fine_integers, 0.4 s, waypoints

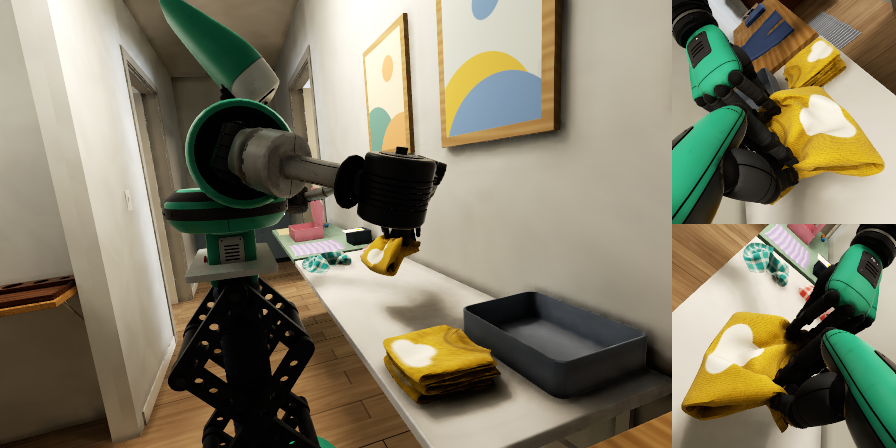R 415 -64 206, 1 9 -100, 6 99 9, 0, tips 14 37 125, 21 52 126, 3 52 125, -13 48 122, -28 50 110. L 416 39 207, 0 -10 -99, 0 99 -10, 0, tips 14 -38 125, 21 -51 126, 4 -50 125, -13 -47 122, -28 -48 110. Base. Camera 4 -840 408, 27 95 -16, 95 -29 -9
41489,-6385,20640,1018,31291,1419,0,1388,3735,12467,2082,5195,12587,291,5213,12539,-1285,4772,12206,-2754,4951,10961,41590,3941,20749,-38,-31362,1634,0,1409,-3752,12467,2078,-5060,12571,372,-4972,12534,-1295,-4727,12174,-2807,-4848,10967,0,0,0

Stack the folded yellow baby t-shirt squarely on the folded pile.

41461,-6423,20673,1022,31289,1428,0,2038,7738,10266,1891,2966,11464,465,4097,11979,-1263,4687,12168,-2745,4947,10962,41579,3913,20761,-44,-31366,1617,0,2073,-7745,10232,1881,-2748,11439,493,-3920,11955,-1290,-4800,12162,-2798,-4844,10967,-2181,-9145,-12
